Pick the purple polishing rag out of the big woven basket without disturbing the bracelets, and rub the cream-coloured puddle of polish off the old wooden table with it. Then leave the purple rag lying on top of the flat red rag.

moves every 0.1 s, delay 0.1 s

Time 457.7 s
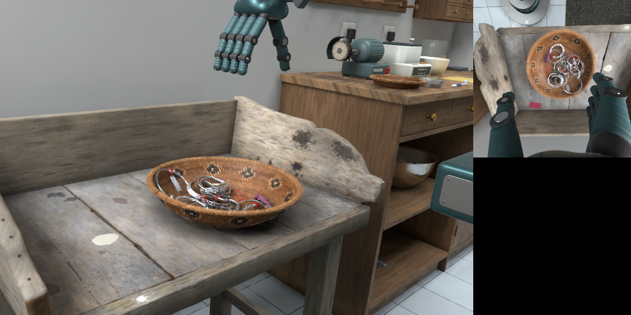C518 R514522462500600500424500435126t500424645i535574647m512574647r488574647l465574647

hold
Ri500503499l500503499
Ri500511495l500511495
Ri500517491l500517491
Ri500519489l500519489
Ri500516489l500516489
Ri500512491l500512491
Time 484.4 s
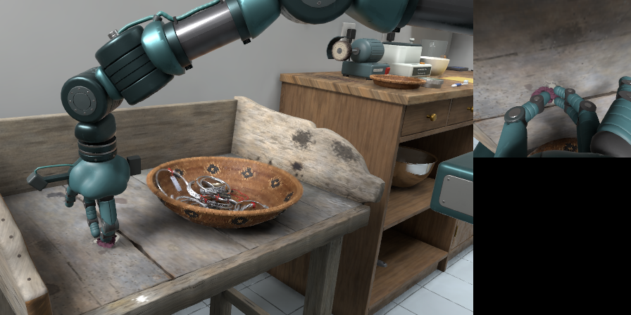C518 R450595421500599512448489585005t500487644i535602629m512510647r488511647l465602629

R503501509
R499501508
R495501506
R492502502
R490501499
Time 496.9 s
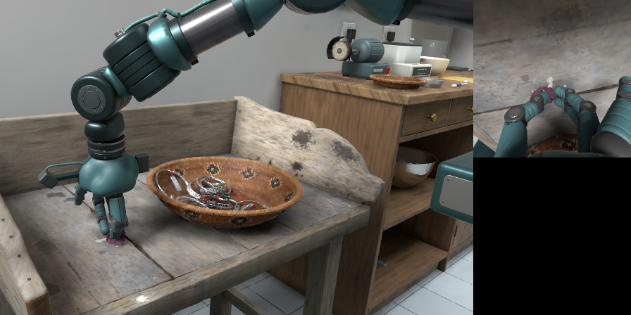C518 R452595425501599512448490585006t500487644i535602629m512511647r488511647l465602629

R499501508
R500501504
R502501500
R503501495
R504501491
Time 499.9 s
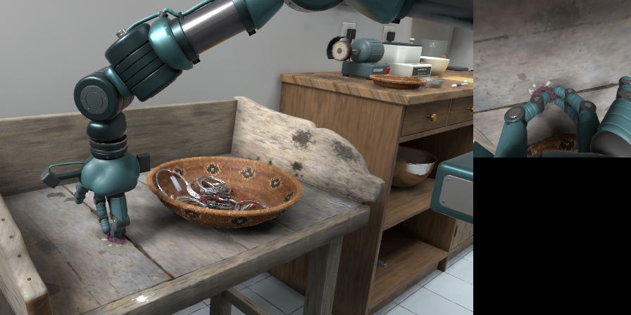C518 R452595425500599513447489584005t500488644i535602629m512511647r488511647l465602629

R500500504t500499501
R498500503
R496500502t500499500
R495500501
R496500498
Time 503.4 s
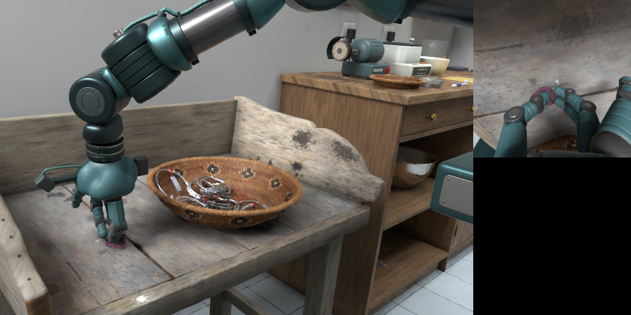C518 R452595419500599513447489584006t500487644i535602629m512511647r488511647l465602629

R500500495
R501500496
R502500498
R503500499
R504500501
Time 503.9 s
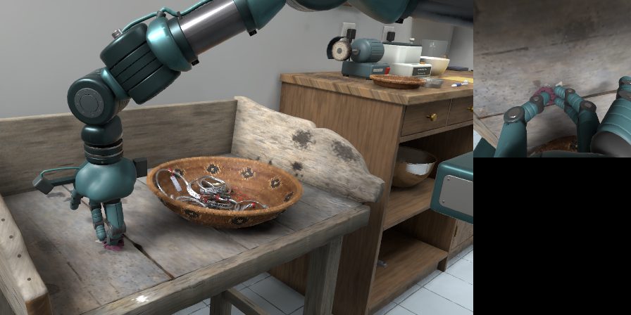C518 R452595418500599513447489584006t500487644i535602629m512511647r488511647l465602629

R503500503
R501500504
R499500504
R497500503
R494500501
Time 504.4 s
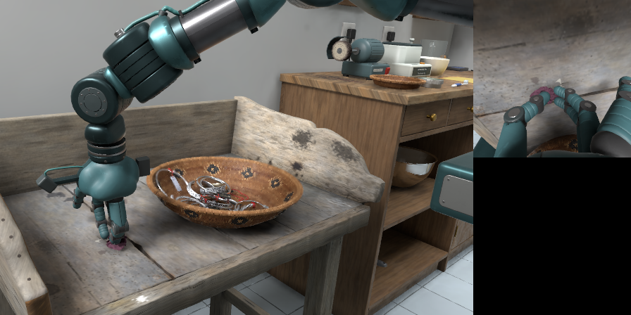C518 R452595419500599513447489584006t500487644i535602629m512511647r488511647l465602629

R491500498
R489500496
R490500496
R492500498
R492500502
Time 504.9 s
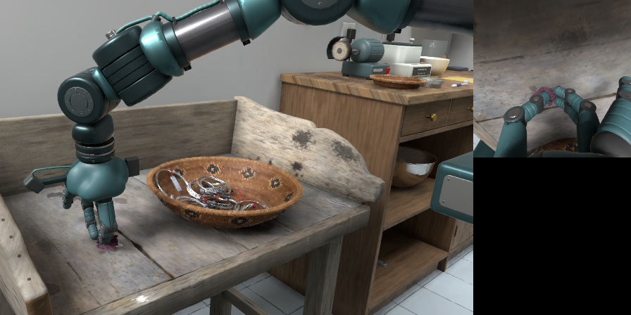C518 R448595418500599513447489584006t500487644i535602629m512511647r488511647l465602629

R491501505
R490500506
R490501506
R491500507
R493501507
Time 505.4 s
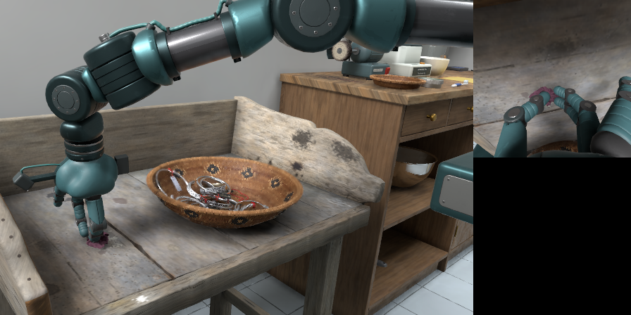C518 R443595420500599513447489584006t500487644i535602629m512511647r488511647l465602629

R493500507
R495501505
hold
hold
R500500500
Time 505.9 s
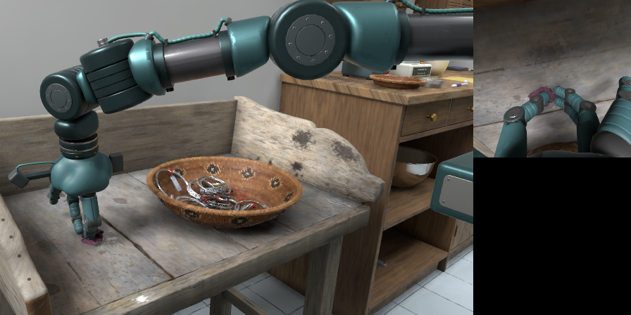C518 R441595422500599513447489584006t500487644i535602629m512511647r488511647l465602629

hold
R500498500
R500495500
R500492499
R502491498
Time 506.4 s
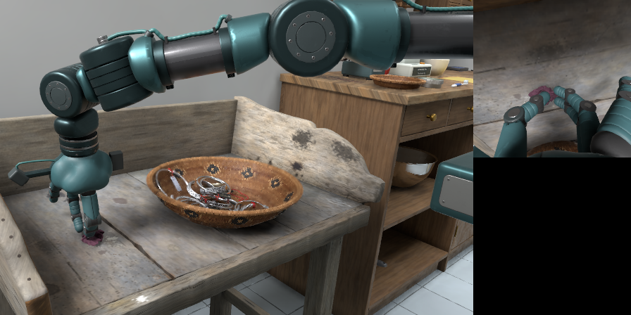C518 R441593422500599513447489584006t500487644i535602629m512511647r488511647l465602629

R504493496
R506497494
R506501493
R504505495
R502507497
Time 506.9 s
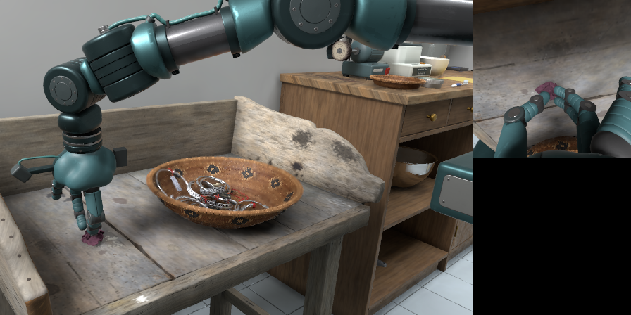C518 R443592420500599513447489584006t500487644i535602629m512511647r488511647l465602629

R501508499
R500505500
hold
R500500500
hold
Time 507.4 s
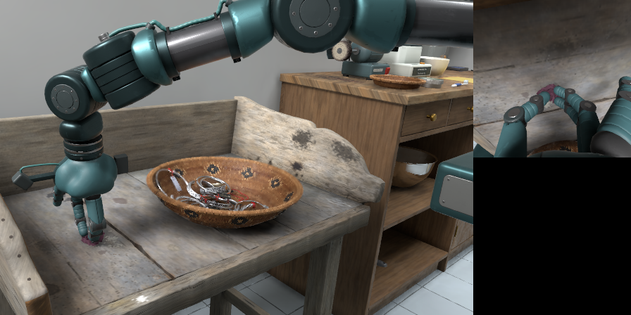C518 R444595420500599513447489584006t500487644i535602629m512511647r488511647l465602629

hold
hold
R501500501
R502501501
R502501502
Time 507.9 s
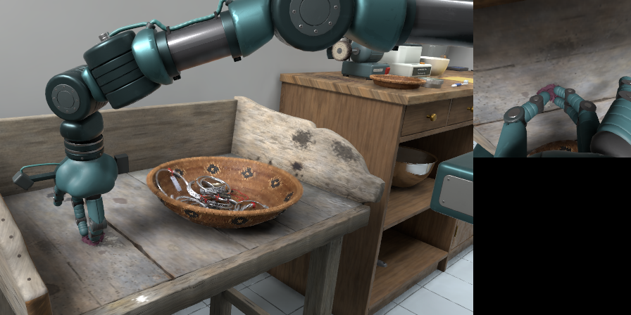C518 R444595420500599513447489584006t500487644i535602629m512511647r488511647l465602629

R504501502
R507501503
R509501504
R510501504
R512501505
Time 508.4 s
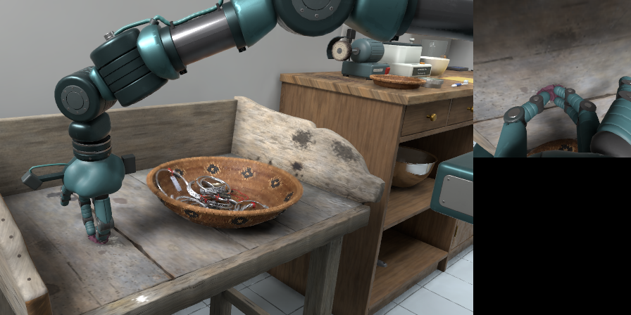C518 R447595422500599513447489584006t500487644i535602629m512511647r488511647l465602629

R513500507
R511501508t500500501
R505501506
R500501504
R498501503
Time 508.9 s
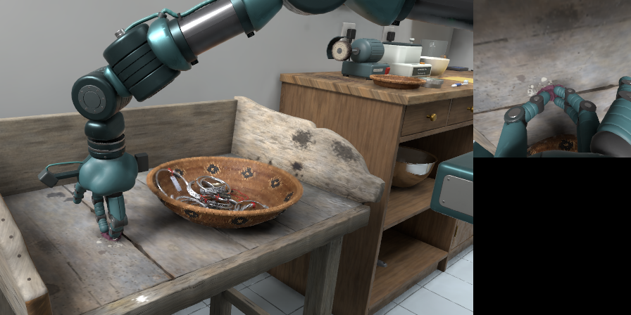C518 R451595425500599513447489584006t500487644i535602629m512511647r488511647l465602629

R497501501
R496501500
R496501498
R497501496
R498501495500500500500
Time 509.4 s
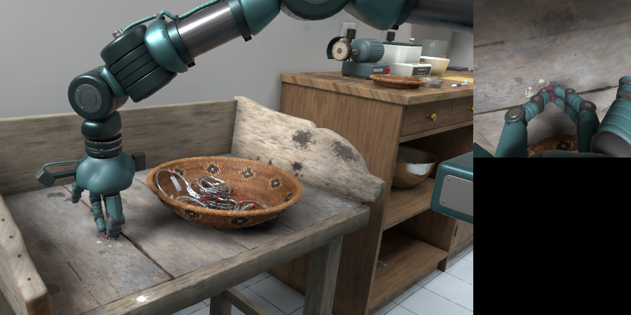C518 R450595425500599513447489584005t500487644i535602629m512511647r488511647l465602629

R500500495t500499500
R501500496t500498500
R503500496
R504500498
R505501500
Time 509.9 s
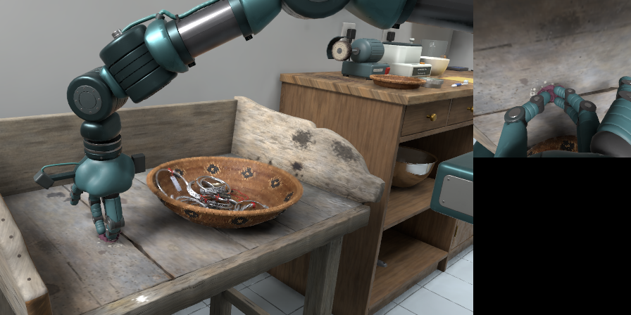C518 R450595423500599513447489584006t500487644i535602629m512511647r488511647l465602629

R505501502
R504501502
R502501503
R500501504
R498501504t500499501
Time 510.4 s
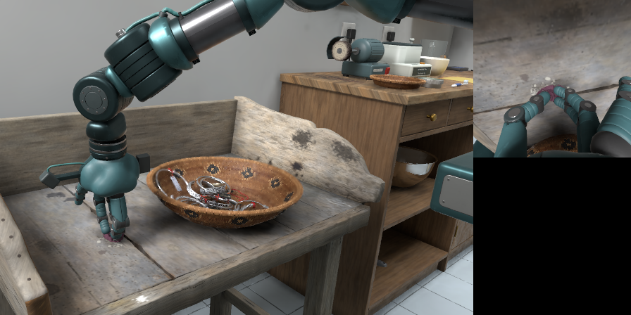C518 R452595424500599513447489584006t500487644i535602629m512511647r488511647l465602629

R497501502
R496501501
R496501499
R496501497
R496501496
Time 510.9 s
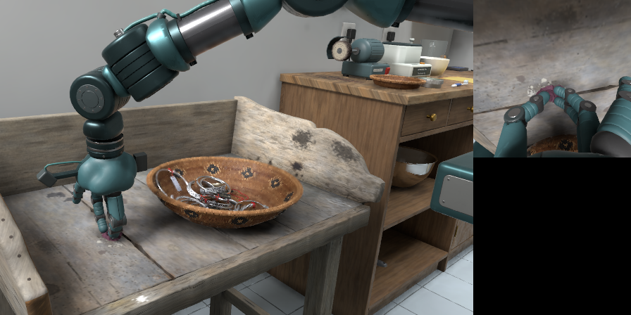C518 R451595424500599513447489584006t500486645i535602629m512511647r488511647l465602629

R498501495
R499501495
R501500495
R502500496
R504501496
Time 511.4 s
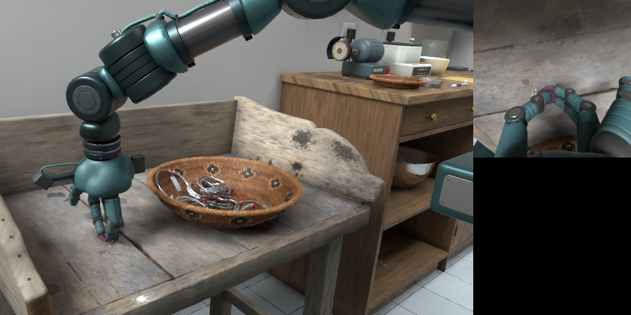C518 R450595422500599513447489584005t500487644i535602629m512511647r488511647l465602629

R506501497t500499500
R506500497
R505500499
R504501500
Rt500498501
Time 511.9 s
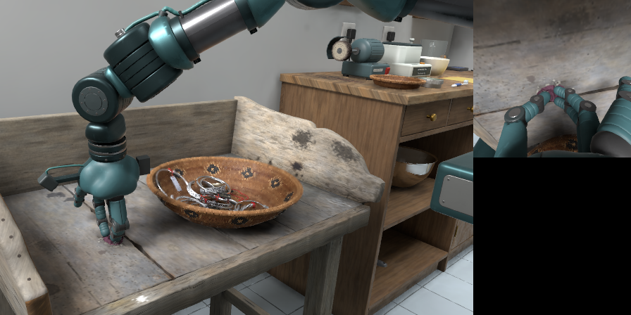C518 R453595421500599513447489584005t500487644i535602629m512511647r488511647l465602629

hold
R499500500
R499501498
R498501496
R497501495
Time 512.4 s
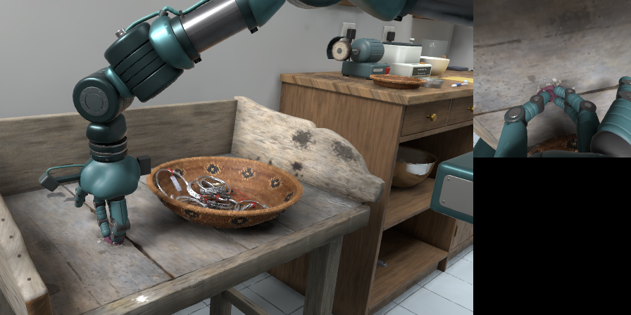C518 R453595420500599513447489584005t500487644i535602629m512511647r488511647l465602629

R496501495
R497501494
R498500494t500497501
R500500494
R501501495
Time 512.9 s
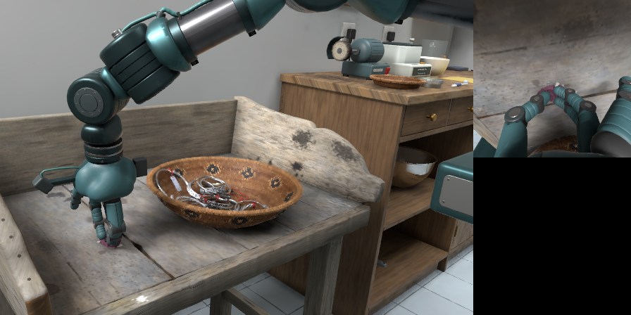C518 R452595418500599513447489584006t500487644i535602629m512511647r488511647l465602629

R502501497
R502500499
R503500501
R502501502
R500501503
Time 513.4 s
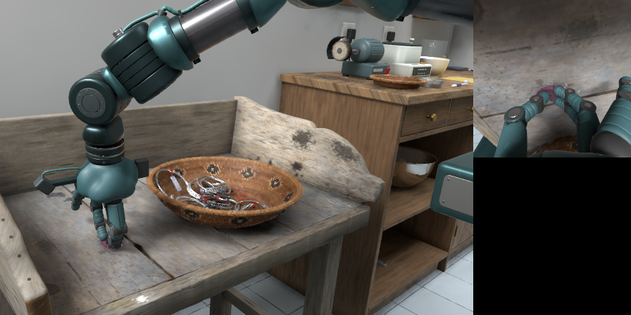C518 R453595417500599513447489584006t500486645i535602629m512511647r488511647l465602629

R499501504
R497501504
R496501503
R494501501
R492501499t500501500
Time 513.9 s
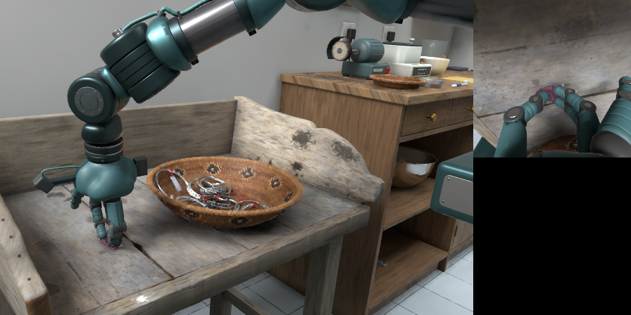C518 R451595418500599513447489584008t500485645i535602629m512511647r488511647l465602629

R492501497
R493501496
R494501496t500501500
R495500497
R495501499
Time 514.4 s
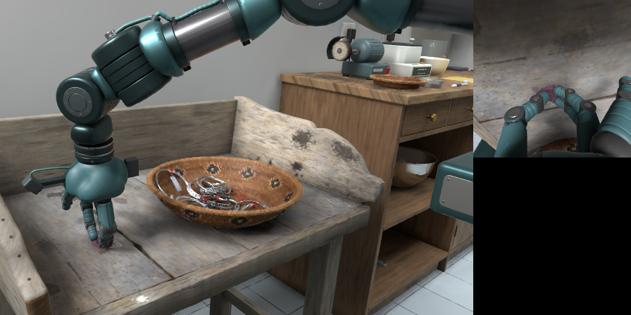C518 R448595416500599513447489584006t500487645i535602629m512511647r488511647l465602629

R494501503
R492501505
R491501506
R491501506
R492501507t500500499
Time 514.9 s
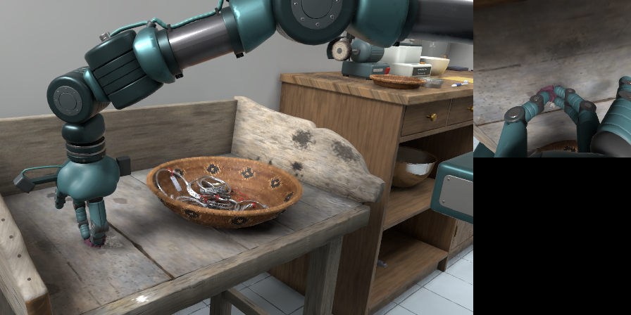C518 R445595418500599513447489584006t500487645i535602629m512511647r488511647l465602629

R494501506
hold
hold
hold
R502500500t500500501
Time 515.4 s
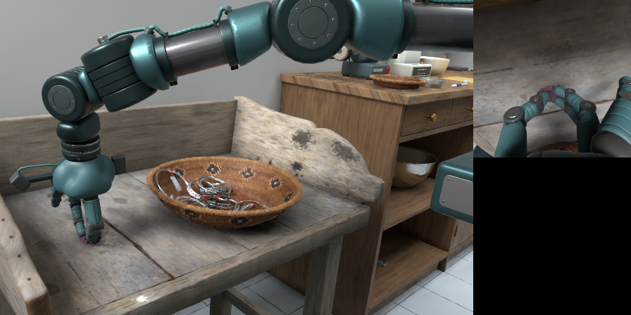C518 R442595420500599513447489584006t500487644i535602629m512511647r488511647l465602629

R504500500500501500500
R507500499
R512501499
R515500499
R515500499
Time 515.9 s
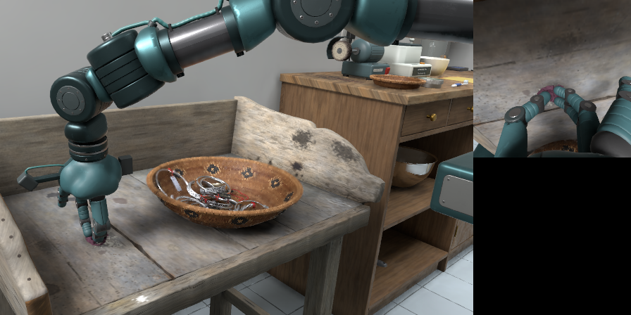C518 R446595420500599513448489585005t500488644i535602629m512511647r488511647l465602629

R513500499
R510500500
R506500500t500498501
R503501499t500499500
hold
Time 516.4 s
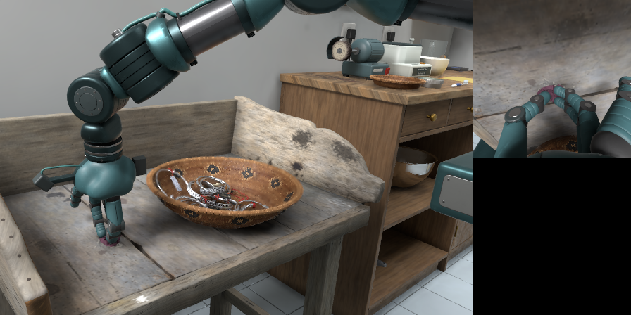C518 R451595420500599513448489585005t500487644i535602629m512511647r488511647l465602629

hold
Rt500498501
R500497500
R500492500
R500486500500500502500
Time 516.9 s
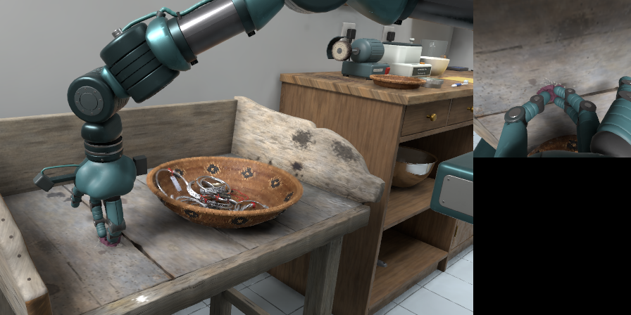C518 R452594420500599513448489585006t500487645i535602629m512511647r488511647l465602629

R500481501500499505500
R500482501501499506500t500500499
R500487501501500505500
R500493500500500503500
hold
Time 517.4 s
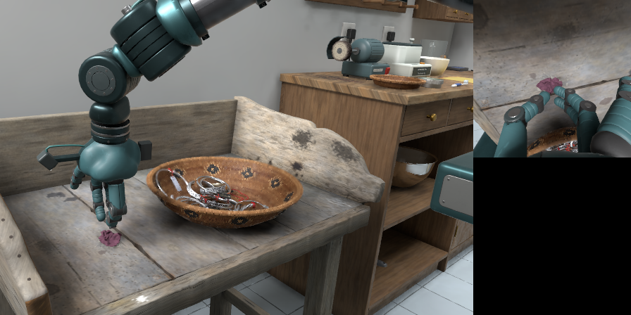C518 R452587420492599513448485584006t500487644i535602629m512511647r488511647l465602629

R500499500
hold
hold
Rt500497502i500499501m500504501r500503501l500499501
Rt500482506i500492506m500519505r500518505l500492506
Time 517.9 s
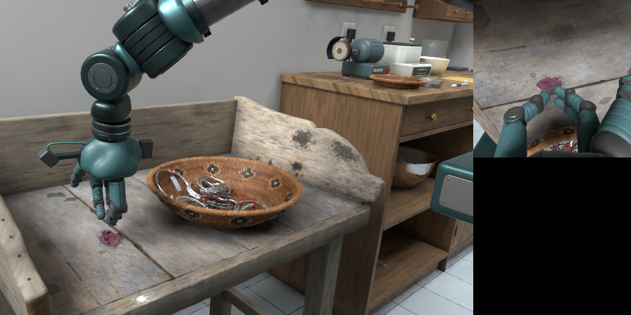C518 R452586420492599513448485584007t500486644i535602629m512511647r488511647l465602629

Rt500462507i500482513m500541506r500537506l500482513
Rt500445501i500478514m500545502r500549501l500478514
Rt500449496i500479512m500538498r500544496l500479512
Rm500528494r500529494
Rt500480493i500493503m500517495l500493503
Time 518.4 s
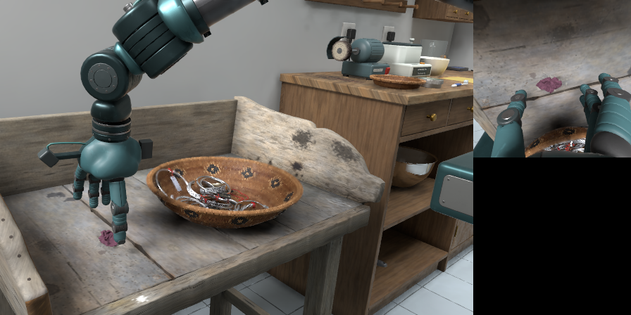C518 R452586420492599513448485584107t500438650i535578645m512562651r488564650l465578645

hold
hold
R500501500t500500498i500496500m500498499r500498499l500496500
R500502500t500505499i500493500m500494499r500494499l500493500
R500502500t500508500i500491500m500491500r500491500l500491500
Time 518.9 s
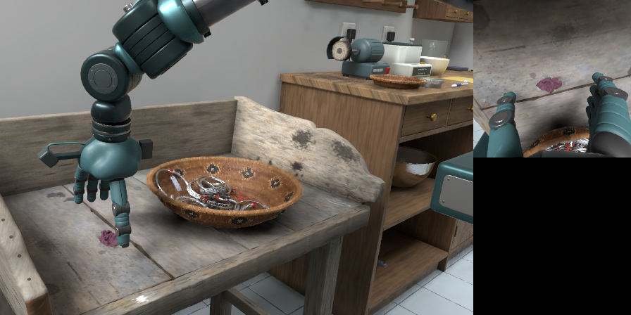C518 R452587420492599513448485584126t500427645i535571647m512571647r488571647l465571647

R500502500t500510500i500490500m500490500r500490500l500490500
R500502500t500509500i500490500m500490500r500490500l500490500
R500503500t500508500i500490500m500489500r500490500l500490500
Rt500506499i500489500m500489500r500489500l500489500
R500502500t500506499i500489500m500489500r500489500l500489500
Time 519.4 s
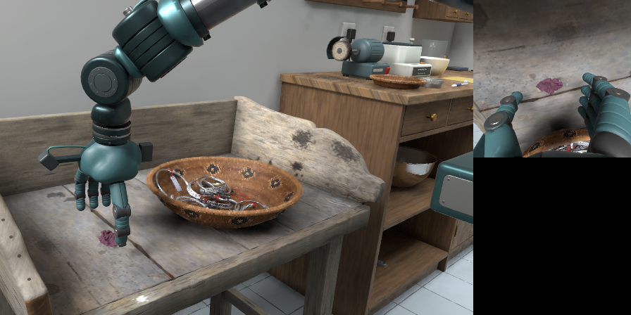C518 R452588420492599513448485584097t500439645i535554647m512554647r488554647l465554647

R500502501t500507499i500489500m500489500r500489500l500489500
R500503501t500508500i500489500m500489500r500489500l500489500
R500503500t500509500i500489500m500489500r500489500l500489500
R500503500t500510500i500489500m500489500r500488500l500489500
R500502500t500511500i500488500m500488500r500488500l500488500
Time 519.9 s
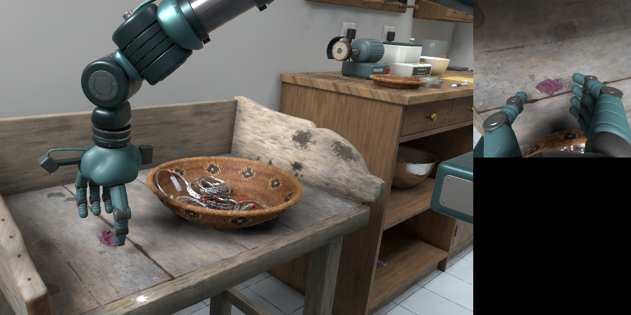C518 R451589420492599513448485584071t500448645i535537647m512537647r488537647l465537647

R500502500t500512500i500489500m500489500r500489500l500489500
R500503500t500511500i500495500m500495500r500495500l500495500
R500503500t500510500i500496500m500496500r500496500l500496500
R500502500t500510500
R500502500t500511500
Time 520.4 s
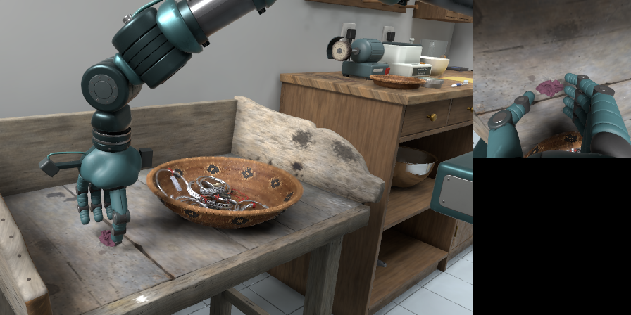C518 R451590420492599513448485584048t500462645i535527647m512527647r488527647l465527647

R500503500t500503499i500497499m500497499r500498499l500497499
Rt500511498i500495499m500495499r500495499l500495499
R499502500t500503500i500499500m500499500r500500499l500499500
R499502500t500503499r500501500
R500503500t500502500i500502500m500502500l500502500
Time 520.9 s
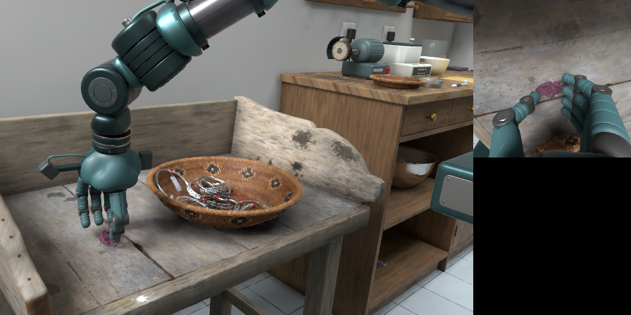C518 R451592420492599513448485584037t500470644i535524646m512524646r488524646l465524646

R500502500
R500502500
R500502500
R500503500
hold
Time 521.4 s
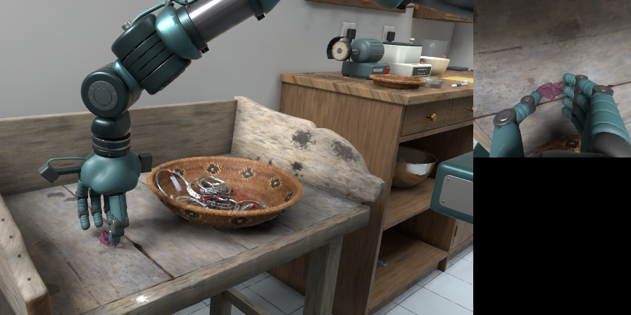C518 R451593420492599513448485584036t500471644i535526646m512526646r488525646l465526646

R500502500
R500502500
R500503500
R500503500
R500503500
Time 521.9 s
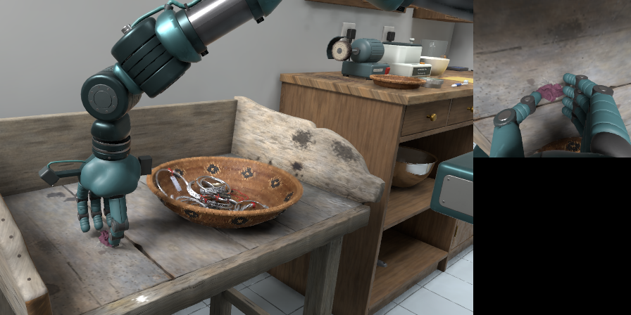C518 R451594420492599513448485584036t500472644i535526646m512526646r488525646l465526646

R500503500
hold
R500503501t500501500i500499500m500499500r500499500l500499500
R500504501t500504500i500495500m500495500r500496500l500495500
hold
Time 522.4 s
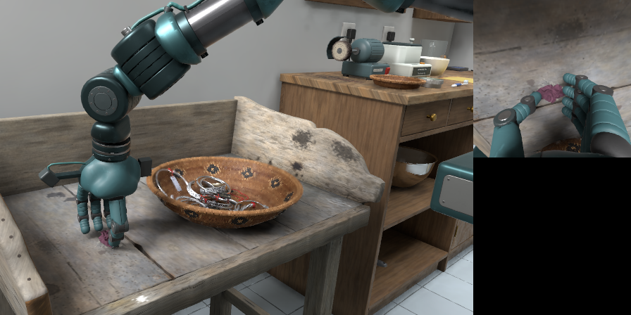C518 R451595420492599512448485584035t500472644i535525646m512525646r488525646l465525646

Ri500496500m500495500r500496500l500496500
R500505501t500504500i500496500m500495500r500496500l500496500
Rt500504500i500496500r500496500l500496500
R500506501i500496500m500495500r500496500l500496500
Rt500504500i500496500m500495500r500496500l500496500
